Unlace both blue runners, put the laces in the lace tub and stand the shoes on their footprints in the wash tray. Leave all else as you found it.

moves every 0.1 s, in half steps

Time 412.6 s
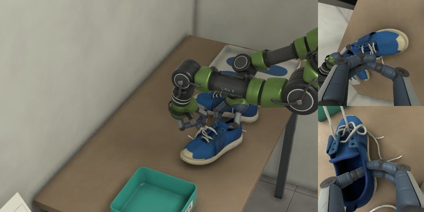C537 R551795611442575467453503588000t500486626i512500626m488507630e645706628 L530773587547585525416552482000t500497626i512502629m488495635e595706537

L474480516
hold
L481484506
hold
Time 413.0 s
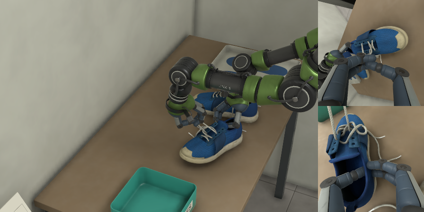C537 R551795612442575468454503589000t500487626i512501626m488507630e645706628 L528772589547585525416552482000t500497626i512502629m488495636e593705538

hold
hold
hold
hold
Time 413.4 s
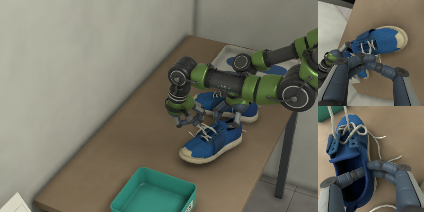C537 R551795612442575468454503589000t500487626i512501626m488507630e645706628 L528772589547585525416552482000t500497626i512502629m488495636e593704539

hold
hold
hold
hold
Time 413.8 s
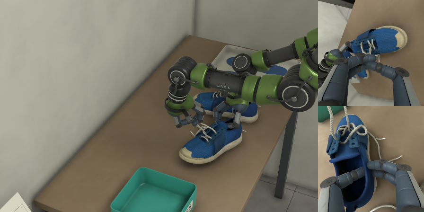C537 R551795612442575468454502589000t500487626i512501626m488507630e645706628 L528772589547585525416552482000t500497626i512502629m488495635e593704539

hold
hold
hold
hold
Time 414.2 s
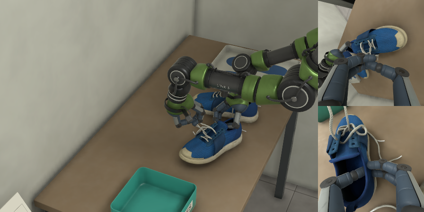C537 R551795612442575468454503589000t500487626i512501626m488507630e645706628 L528772589547585525416552482000t500497626i512502629m488495635e593704539

L500500509
L507510516
L512516527496498506500
L516518536489494509500
